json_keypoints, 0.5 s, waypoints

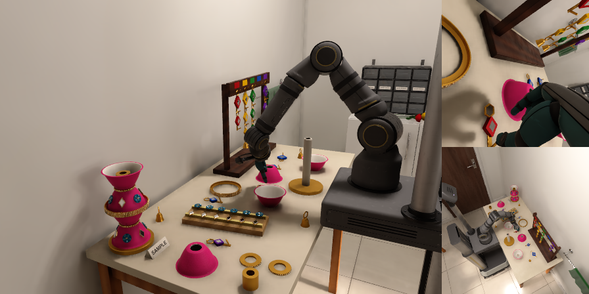R 422 -33 49, -22 -13 -97, 43 -90 2, 20, tips 12 17 105, 13 62 106, 5 36 62. Base. Camera 17 1027 537, 46 -83 -31, -88 -47 -3
{"arm": {"points": [448.2, -17.8, 164.9, 413.3, -15.4, 48.5, 430.3, -51.2, 49.4], "thumb": [12.4, 16.6, 105.0], "index": [12.8, 61.7, 105.8], "middle": [4.9, 36.0, 62.2]}, "base": [0.0, 0.0, 0.000]}

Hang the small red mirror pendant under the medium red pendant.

{"arm": {"points": [446.4, -19.5, 133.3, 411.6, -17.4, 16.8, 428.4, -52.8, 17.7], "thumb": [12.4, 18.7, 105.0], "index": [12.7, 59.6, 105.7], "middle": [4.8, 36.3, 61.8]}, "base": [0.0, 0.3, 0.000]}
